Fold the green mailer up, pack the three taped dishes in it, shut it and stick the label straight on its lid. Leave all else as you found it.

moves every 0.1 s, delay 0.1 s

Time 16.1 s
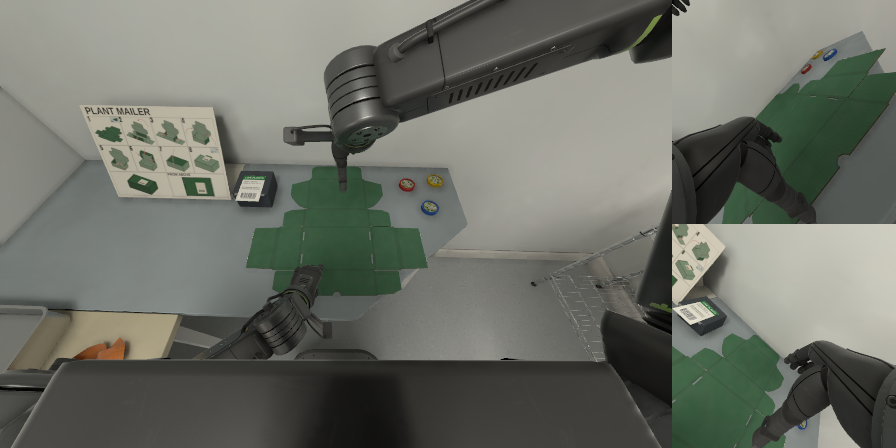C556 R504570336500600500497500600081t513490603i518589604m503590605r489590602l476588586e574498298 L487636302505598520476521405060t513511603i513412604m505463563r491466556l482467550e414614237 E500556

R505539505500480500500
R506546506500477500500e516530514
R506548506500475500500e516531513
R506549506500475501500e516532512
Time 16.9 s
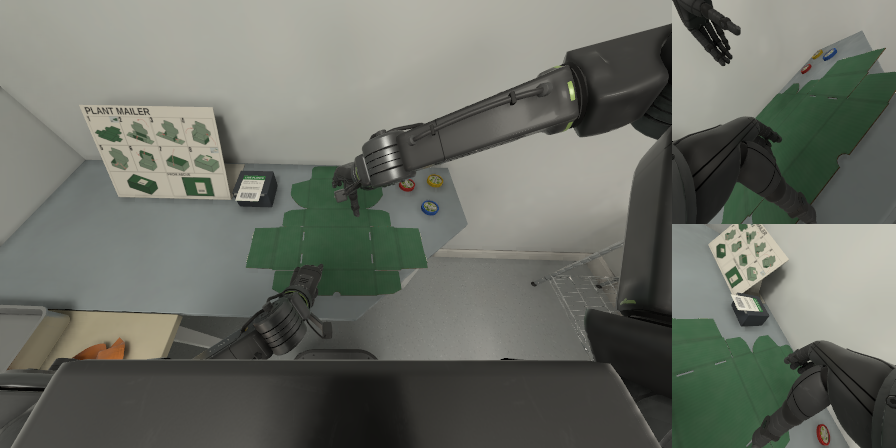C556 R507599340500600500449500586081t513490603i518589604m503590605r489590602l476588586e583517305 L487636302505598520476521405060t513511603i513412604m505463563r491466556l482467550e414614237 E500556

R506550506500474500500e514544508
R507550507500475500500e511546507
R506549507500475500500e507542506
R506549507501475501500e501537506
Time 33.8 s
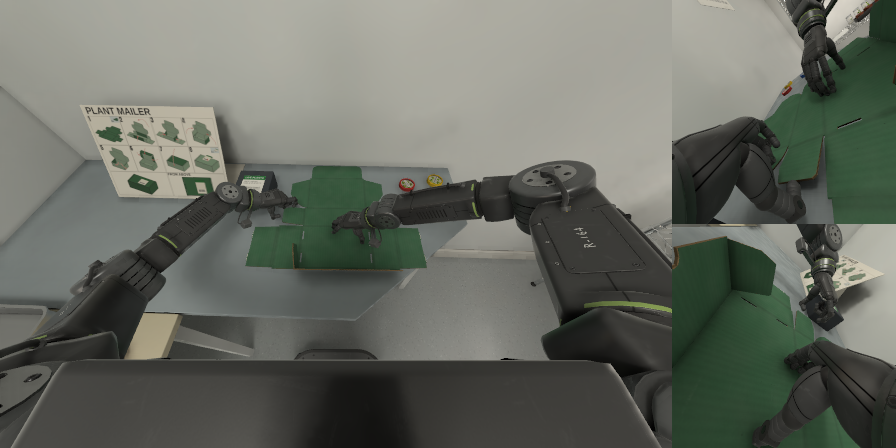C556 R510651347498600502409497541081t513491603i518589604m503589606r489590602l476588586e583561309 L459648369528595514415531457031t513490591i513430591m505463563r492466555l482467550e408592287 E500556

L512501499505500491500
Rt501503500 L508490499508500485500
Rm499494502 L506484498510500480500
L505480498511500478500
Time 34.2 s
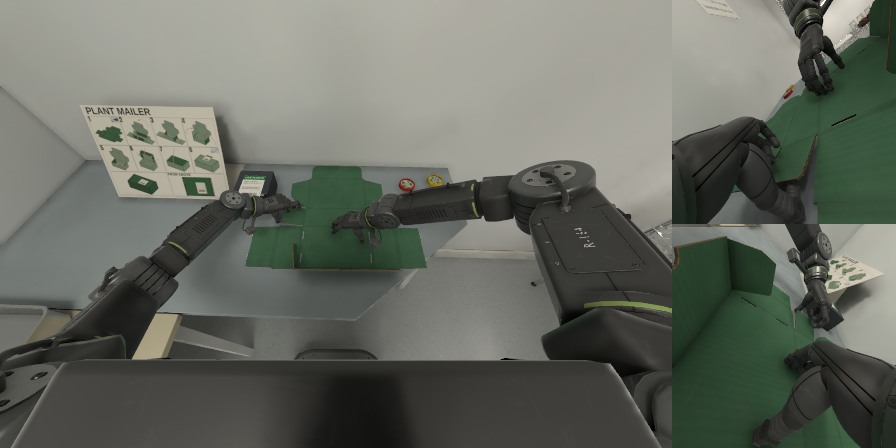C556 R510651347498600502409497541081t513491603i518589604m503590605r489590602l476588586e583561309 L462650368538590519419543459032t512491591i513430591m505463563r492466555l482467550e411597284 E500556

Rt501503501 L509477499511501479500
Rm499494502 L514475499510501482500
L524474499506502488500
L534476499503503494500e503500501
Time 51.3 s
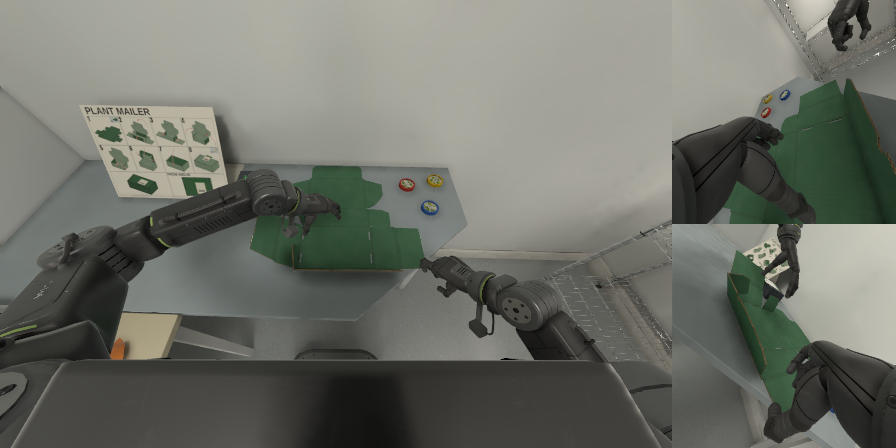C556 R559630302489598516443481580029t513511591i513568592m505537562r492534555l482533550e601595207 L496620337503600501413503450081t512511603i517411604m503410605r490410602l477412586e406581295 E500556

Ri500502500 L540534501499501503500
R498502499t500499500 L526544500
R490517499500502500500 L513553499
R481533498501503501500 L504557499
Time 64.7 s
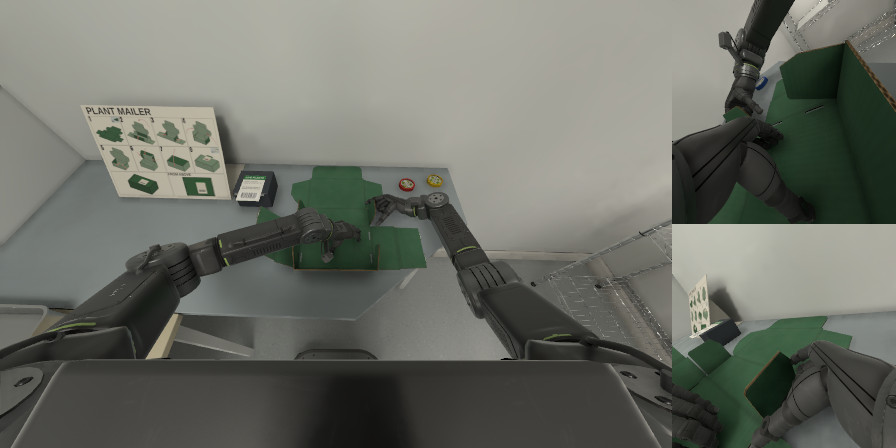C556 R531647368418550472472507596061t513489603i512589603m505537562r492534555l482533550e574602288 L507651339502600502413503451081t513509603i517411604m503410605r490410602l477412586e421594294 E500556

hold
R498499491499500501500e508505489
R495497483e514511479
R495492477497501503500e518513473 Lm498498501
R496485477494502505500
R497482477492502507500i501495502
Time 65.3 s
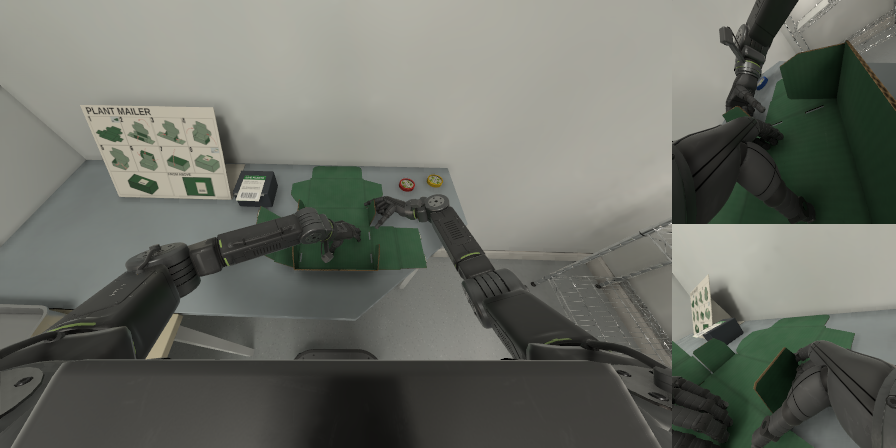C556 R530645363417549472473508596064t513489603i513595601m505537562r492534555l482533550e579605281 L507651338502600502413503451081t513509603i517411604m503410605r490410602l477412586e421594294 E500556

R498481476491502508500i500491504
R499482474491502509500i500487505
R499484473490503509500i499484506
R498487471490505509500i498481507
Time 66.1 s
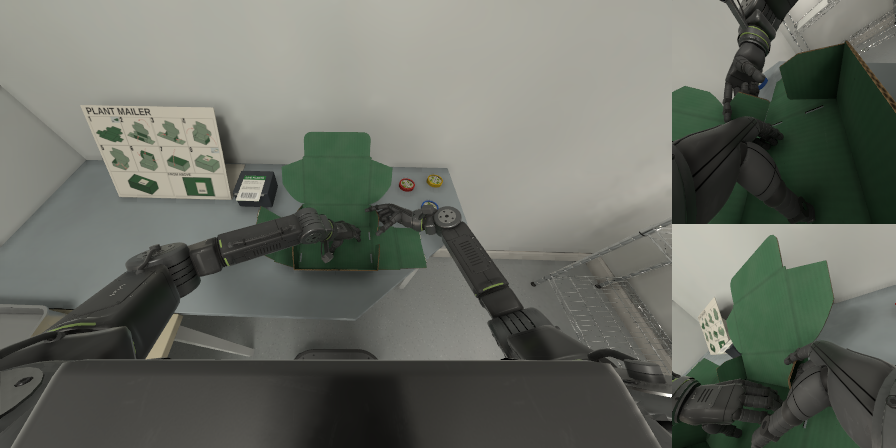C556 R528634349408530474480520596060t513489603i517586605m505537562r492534555l482533550e587609265 L507651339502600502413503451081t513509603i517411604m503410605r490410602l477412586e421594294 E500556

R496503470485512507500
R498504478488509505500i495497500
R499503487i495499500
Ri494500500 Lm499499501
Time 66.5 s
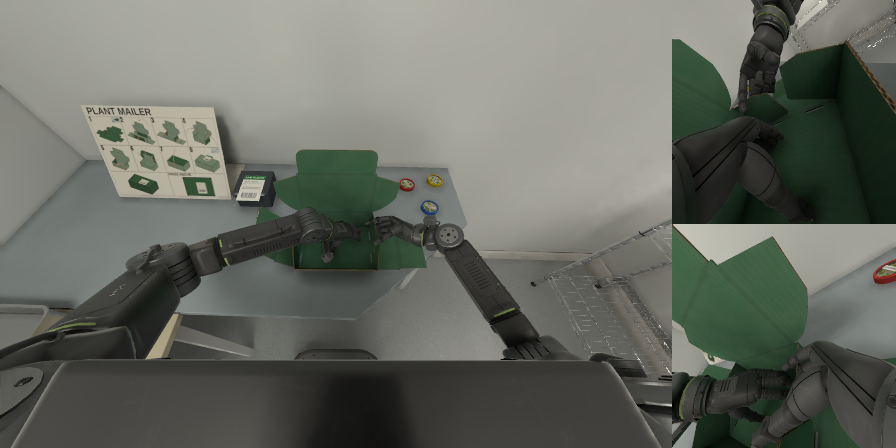C556 R527633339403519483490534594055t513489603i514577606m505537562r492534555l482533550e591610253 L507651339502600502413503451081t512509603i517411604m503410605r490410602l477412586e421594294 E500556

Ri495501499
hold
Ri496502499 Lm500499501
Ri496504499
Ri496504498 L499506500t499497501
Ri496504498 L499489500
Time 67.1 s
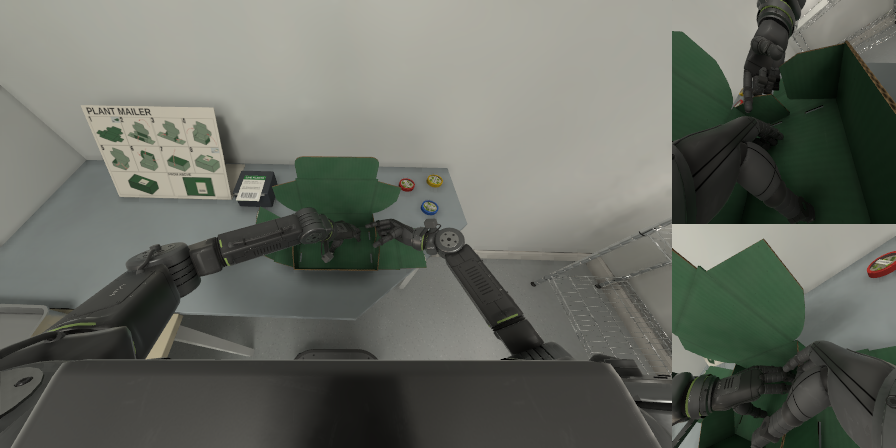C556 R526633339403518484491535593055t513489603i513577607m505537562r492534555l482533550e591610252 L507651339502600502413503451081t513509603i517411604m503410605r490410602l477412586e421594294 E500556

Ri496505498 L497470499
Ri496508498m499499500 L491456495t500501500e483481508
L481452489499499501500t501503500m500501500
Ri496509498 L467459480499497501500t501504499m500501499
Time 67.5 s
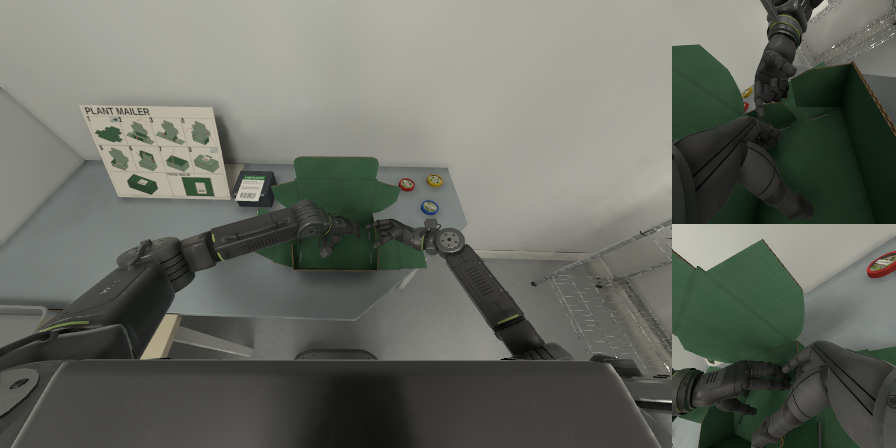C556 R526632338403518484491535593054t513489603i513575606m505536562r492534555l482533550e591610251 L505642337500600501413501451081t512507604i517411604m503409606r490410602l477412586e418591295 E500556

Ri496509498m500500501 L455466474499495500500
Ri496509497 L448471470499495500500t500501500
Ri496509497 L444474467499495500500
Ri496509497m500501500 L443476466499495500500
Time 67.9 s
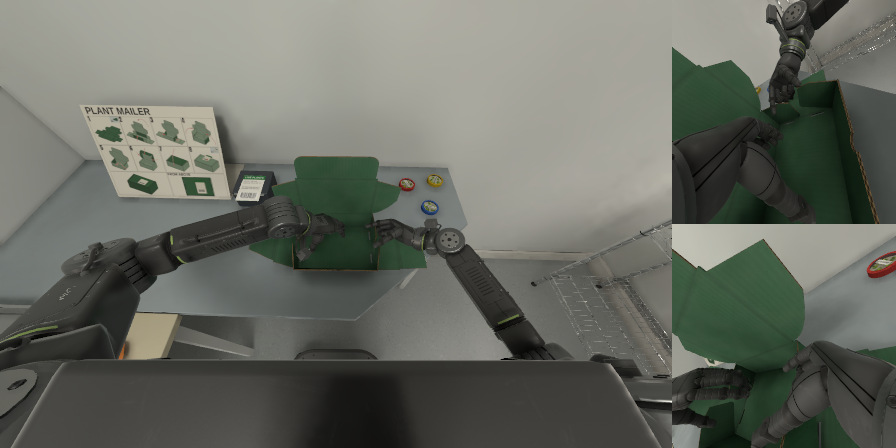C556 R526632338403518484491535593055t513489603i513577606m505536563r492534555l482533550e591610251 L490630329500600500416501446081t512511603i517411604m503410605r490410602l477412586e401584288 E500556

R501504501i496510497 L443480465499496500500
Ri496510497 L443487465499497501500
L444495465500498501500
Ri496510497m501501500 L452505469
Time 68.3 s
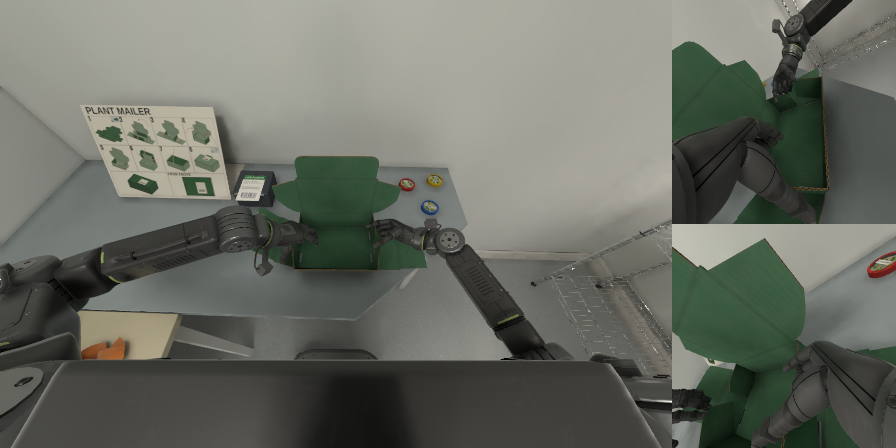C556 R526632338403518484491535593055t513489603i513577606m505536563r492534555l482533550e591610252 L472625318500600500418500443081t512510603i517411604m503410605r490410602l477412586e385575274 E500556

Ri496511497 L462513476
L476517485
L488517494499500500500
L498513505
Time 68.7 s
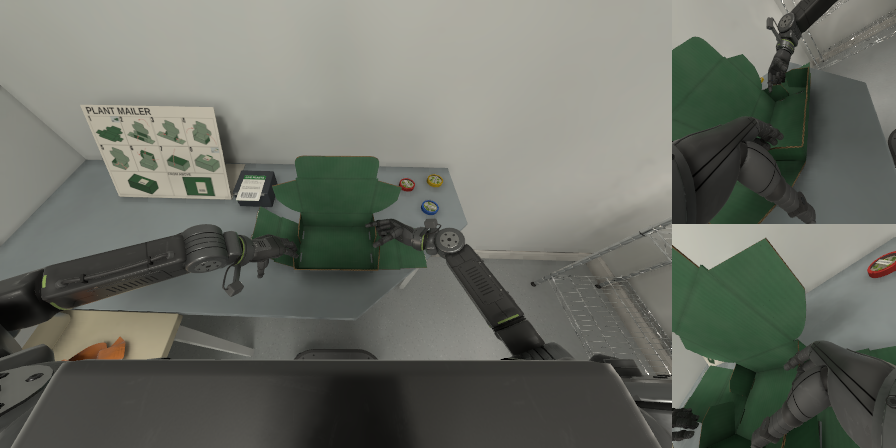C556 R526632338403518484491535593057t513489603i513580606m505537562r492534555l482533550e591610252 L462629312500600501418501442081t512510603i517411604m503410605r490410602l477412586e379570265 E500556

Ri497509496 L504508513
L507507519
R502505501500500500500i497510496 L507507522m501502501
R501507501503500501500m500499500 L505509523
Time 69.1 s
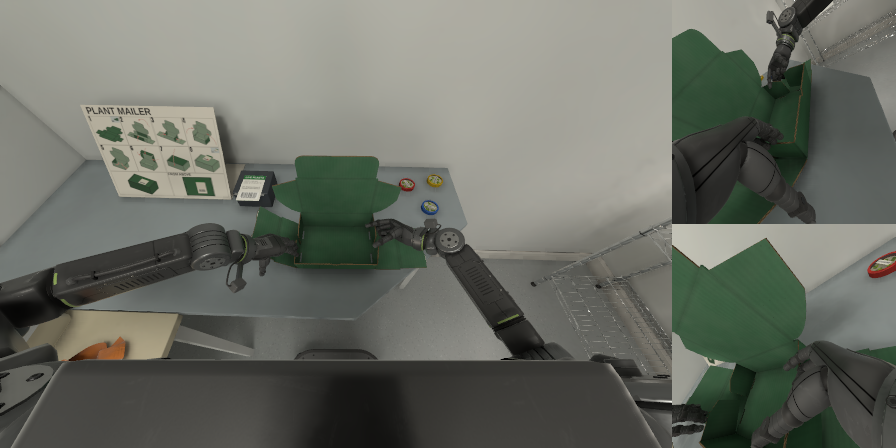C556 R526632338403518484491534593056t513489603i513579606m505537562r492534555l482533550e591610252 L463631317501600500418501443081t512510603i517411604m503409605r490410602l477412586e381572268 E500556

R501509500507501501500 L503509521e509505514
R500511499510501501500i496510497 L502507515m501503501
R500512499512501502500
R500513498512500502500i495508497
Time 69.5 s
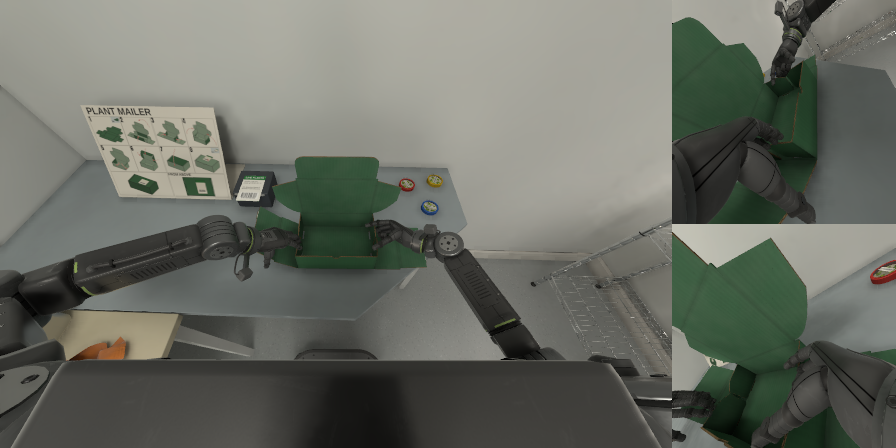C556 R526634338403519486491525596057t513489603i514581605m505536562r492534555l482533550e589612250 L464633322501600500418501442081t512510603i517411604m504410605r490410602l477412586e382574271 E500556

R500513498512500502500i495506498
R500513498512500502500i494505498 Lm499502501
R499513498511501502500i494503498m500501500 L500501501
R500511499507501501500i493501499 L500494501
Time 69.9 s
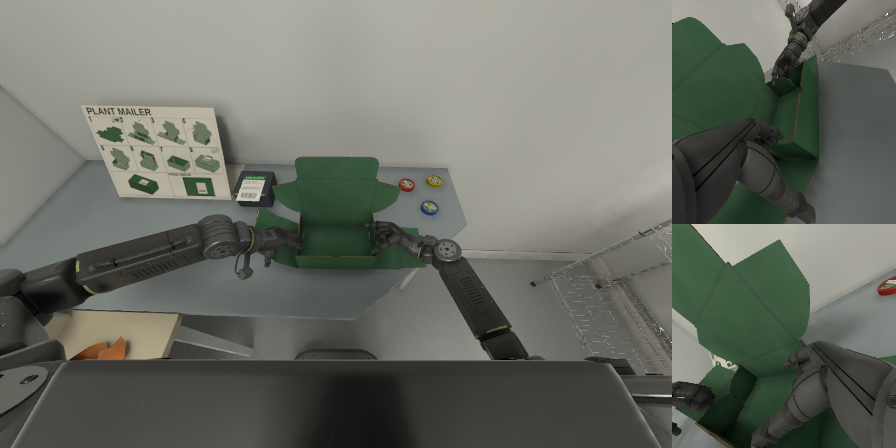C556 R526636337403519489490510599059t514489603i515585605m505536562r492534555l482533550e584614248 L464633322501600501418501443081t512510603i517411604m504410605r490410602l477412586e383574272 E500556

Ri493500499 L500485501
Rt494500500 L500477501
Rt492500500i492498499m500500501 L502474503500499499500m500499500
Rt490501500i492498499 L508476512504497495500
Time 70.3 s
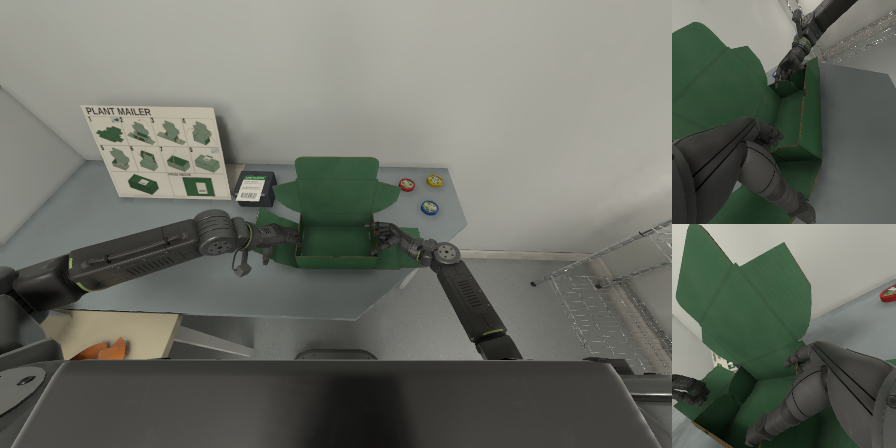C556 R526637337402520490491504600059t519489603i515584605m505537562r492534555l482533550e582616246 L464628322501600500418501442081t512510603i517411604m503412606r490410602l477412586e382571272 E500556

Rt489501499 L514478523508494490500
Rt488501499i491498499m499501501 L519481530512493486500m500499499
Rt487501499i491497499 L521482534513492484500
Rt488500499i491497500 L520483536513492484500
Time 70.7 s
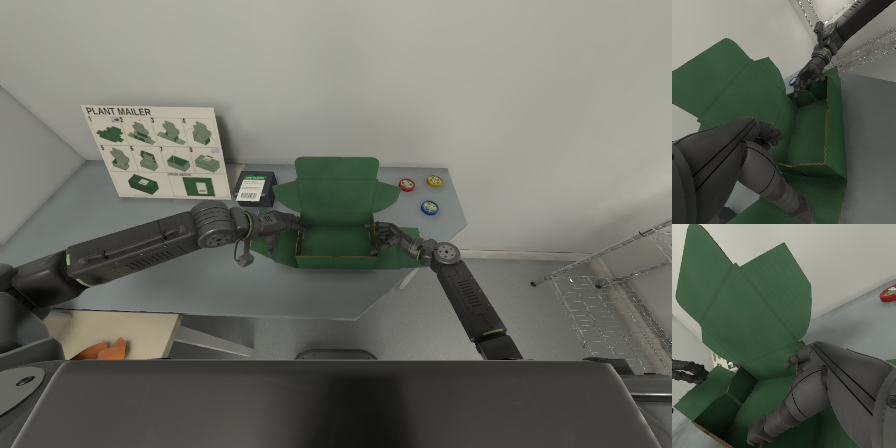C556 R526637337402520490491504600057t518490603i515582605m505537562r492534555l482533550e582616246 L469621331513599511424517438081t512510603i517411604m503411605r490410602l477412586e383573273 E500556

Rt487500499i491497500 L518486538512493486500
Rt485500499i491496500 L515491541510494489500
Rt485500498 L511495543508496491500
Rt484501498m500500501 L508499545506497494500
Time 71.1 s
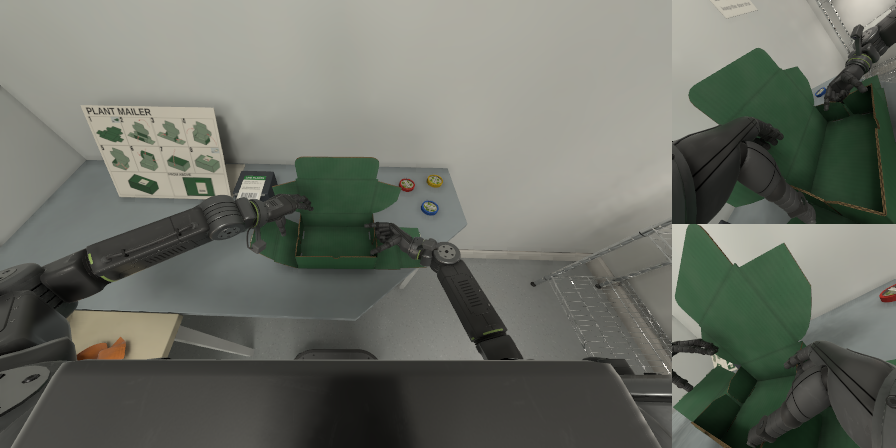C556 R526636337402520491491504600058t517489603i514582606m505537562r492534555l482533550e582616246 L474618342524595522431533436081t512510603i517411604m503410605r490410602l477412586e386577275 E500556

Rt484501498 L505500543504498496500
Rt484501498i492497499 L504500532503498498500l499499499
Rt484501498i492497499 L500499515501499499500
Rt483502498m501501500 L492495488497502500500r498495499
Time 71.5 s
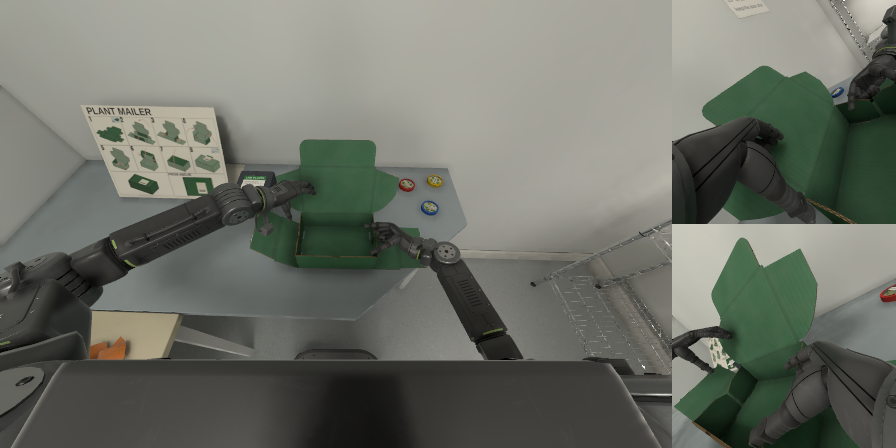C556 R526636337402520490491504600057t516490603i513581606m505536563r492534555l482533550e582615246 L476617354528592527434538436081t512510603i517411604m503410605r491414603l477413586e391579280 E500556

Ri492498499 L482492466493505500500r497495499
Rt484502498 L472492455490506500500r497495499
L464494453489507499500r497497499
Rt485503498 L455498460489507497500r499500500
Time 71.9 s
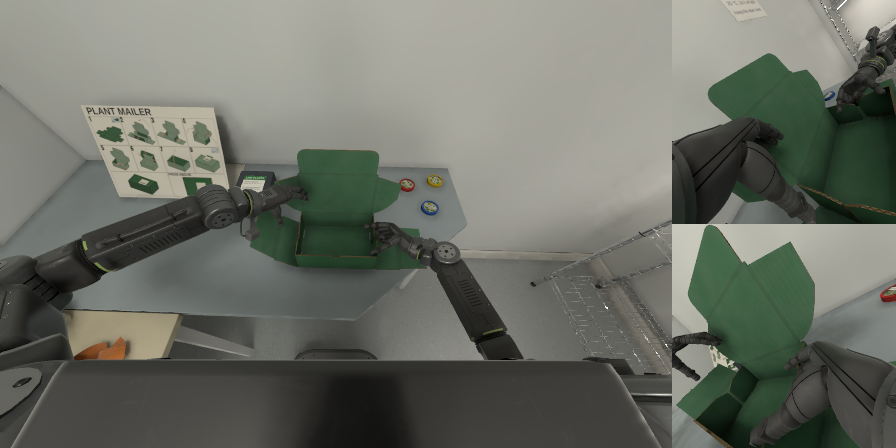C556 R526636337402520490491504600056t515490603i512581606m506537563r492534555l482533550e582615246 L470615344529594519431535437081t512510603i517411604m503410605r489408602l477415587e386574277 E500556

Rt486504499i493499499 L446502469490506494500r501502500
Rt486505499m500499500 L439506477491504493500
Rt490504500 L434507483492503492500
Rm499499500 L432508486492504491500
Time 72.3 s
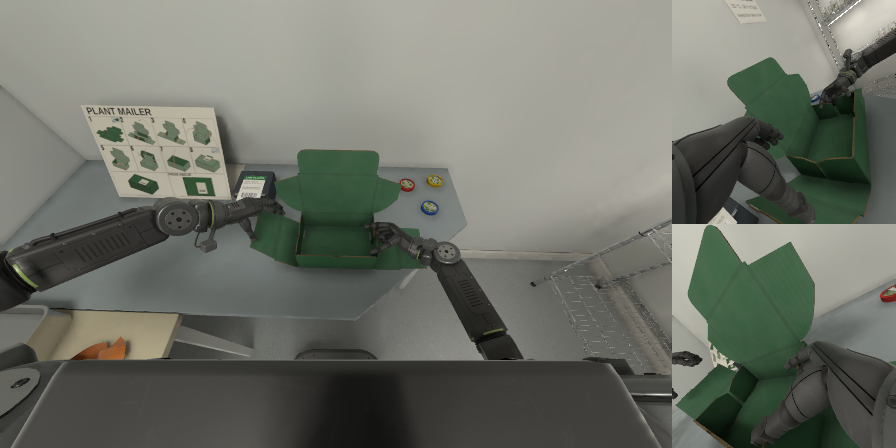C556 R526636337402520490491504600055t515491603i512581606m506537563r492534555l482533550e582615247 L453616334535593507428532438081t512510603i517411604m503410605r489410602l477414587e377563265 E500556

Rt490503499 L433509488492504491500
Ri493499499m499500499 L438512489494504491500
L444518491496503491500
Rt489502499 L457530494498502493500
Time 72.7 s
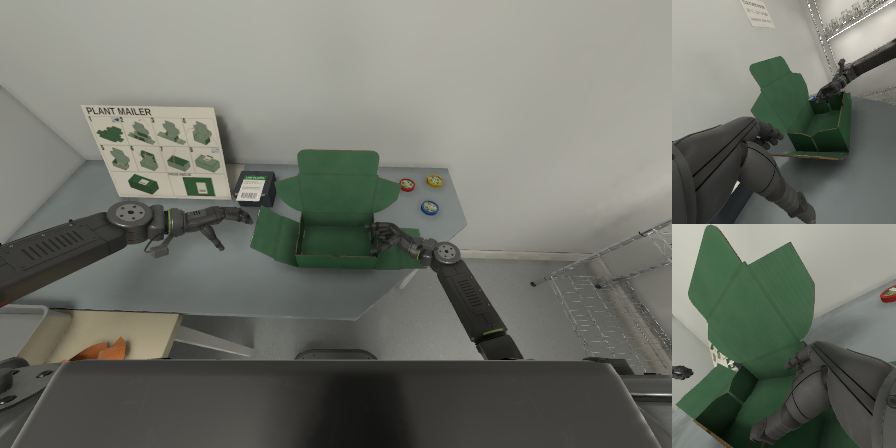C556 R526636337402520490491504600054t516493603i513581606m505537563r492534555l482533550e582616247 L432620330544590498429533438081t512510603i517411604m503410605r489410602l477414587e373559256 E500556

Rt489502500i493499499 L470538496500501495500
L484531498501500497500
L493519499
Rt489502499
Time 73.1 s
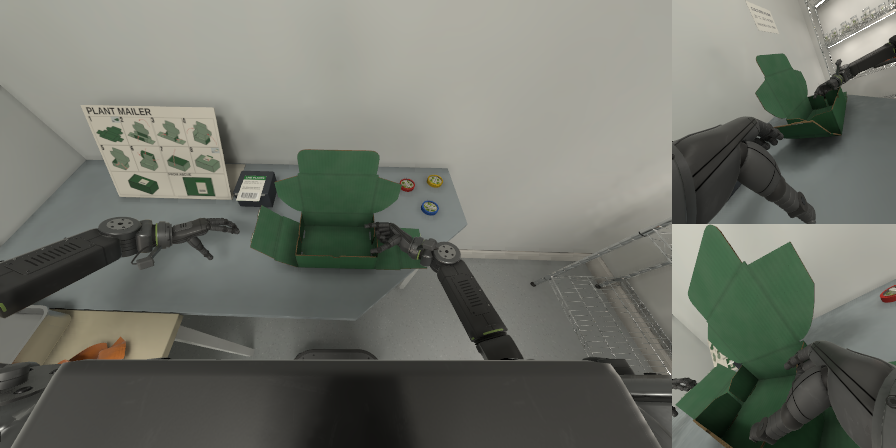C556 R526636337402520490491504600054t517492603i513581606m505537562r492534555l482533550e582616246 L423630328549587497430538439081t512510603i517411604m503410605r489410602l477414587e374563255 E500556

hold
Rt488503500m501500500
Rt488502500 L501500501
hold
Rt488502499 L508505503499500498500
L520514506497500495500
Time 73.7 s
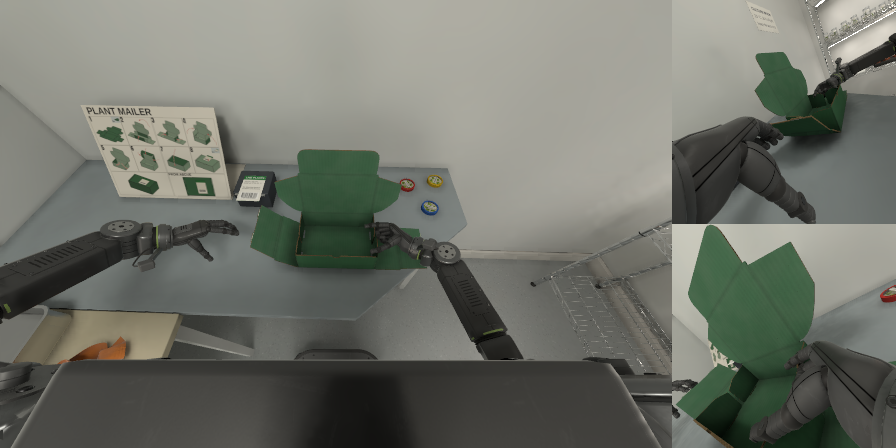C556 R526636337402520490491504600054t517492603i513582606m506537562r492534555l482533550e582616247 L422631328549587498431538439081t512510603i517411604m503410605r489410602l477414587e375564256 E500556

Rt487503499 L531518507497500493500
L538515506497500494500e512530506
Rm499500500 L539504503499501495500e510526500
L536491502502501496500e507521494
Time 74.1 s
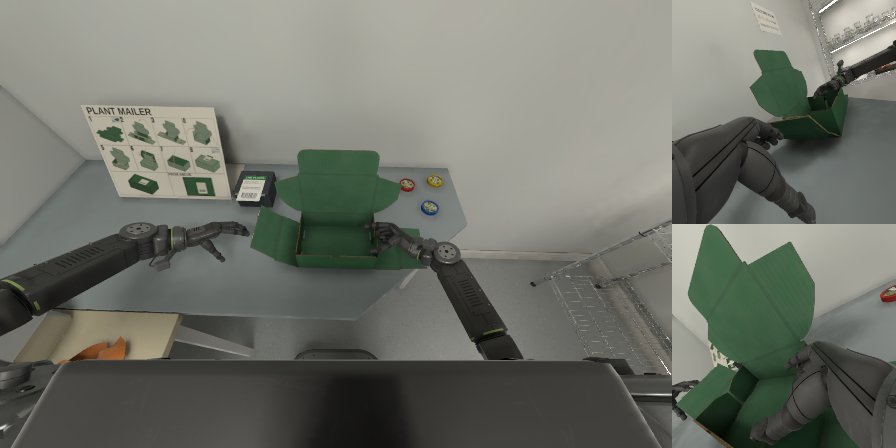C556 R526636337402520490491504600054t516493603i513582606m506537562r492534555l482533550e582615246 L430635330554584495433540438081t512510603i517411604m503410605r489410602l477414587e377571258 E500556

L534483501506501495500e504515491
Rt487503500 L533481501509501494500e505515490
L535482501511502493500e507519491
L536485501512502492500e510523492
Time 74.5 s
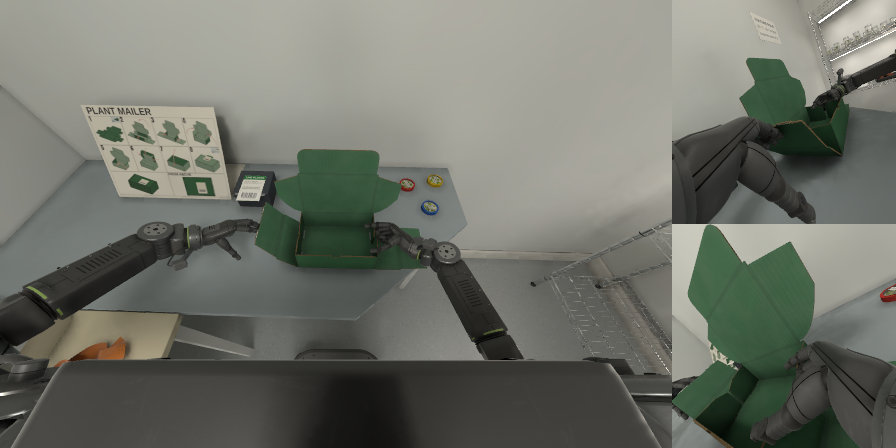C556 R526636337402520490491504600054t516493603i513582606m505537562r492534555l482533550e582615247 L442631330559581499435548441081t512510603i517411604m503410605r489410602l477414587e380578255 E500556

Rt486503499 L538489502513502492500e514527494
L539492502514503492500e519533494
L540497503514503492500i501499500
Rt486503499 L540501503515503492500
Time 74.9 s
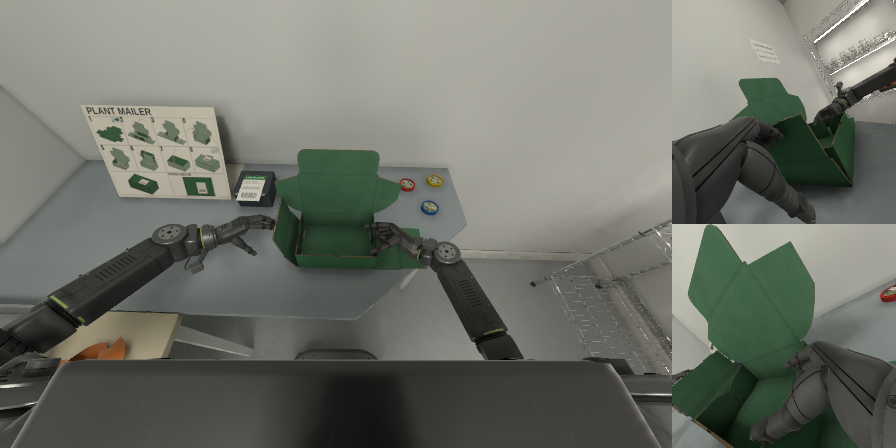C556 R526636337402520490491504600054t516493603i513582606m505537562r492534555l482533550e582615247 L452627331565575507437559449081t512510603i517411604m503410605r489410602l477414587e383584254 E500556

L539505503514504494500t500498500i501503501m500501500r500503500l499499500
L538507504514504495500t500493502i500506502m500503501
L536509504512505498500t500486503i500509502m500506500
Rt485503499m500499500 L534511504510506502500t500501500i500501500m500502500
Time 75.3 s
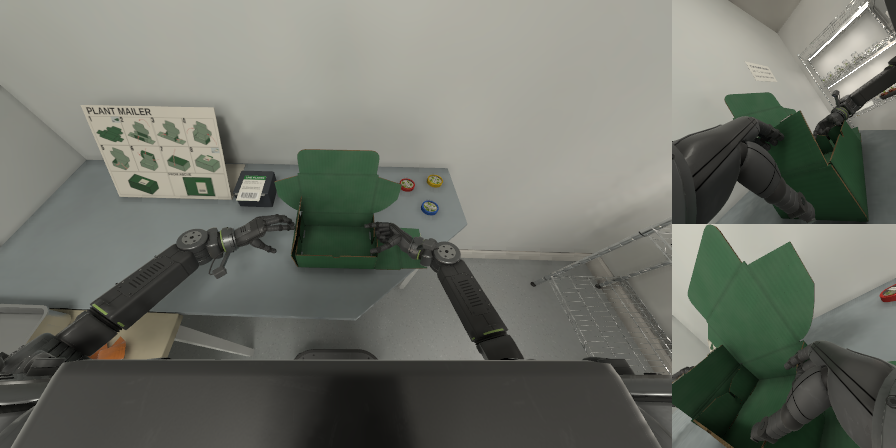C556 R526636337402520490491504600054t516493603i513582606m505537562r492534555l482533550e582615247 L466628332572568517441572464081t512506604i517414605m503412605r490413602l476414587e393597254 E500556

L531511504507507506500t500500499i500503500m500504500r500504500l500502501
L527510505505508510500t501500500m500501500l500503502
L522509505502509514500t501488501i501505501m500503500
L517507505500510518500t501479501i500510501m500505500
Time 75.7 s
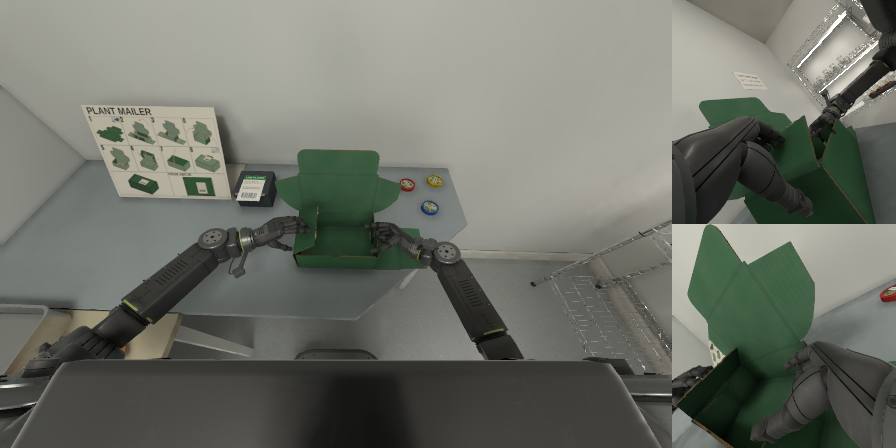C556 R526636337402520490491504599054t516493604i513582606m505536563r492534555l482533550e582615247 L475631333569570517434571475073t513503605i517418605m503416605r490416602l476416588e397599260 E500556

Rm501500499 L512506505498510521500t500479500i500510501m500506500r500505500l500505502e492477535
L511505505497510523500t500487501i501505501m500502501
Ri494498499m500501499 L509507505498509524500t500495500i501500500m500498500l500502501
Rt485503498 L508508504500508525500t500498500i501498500m500497500
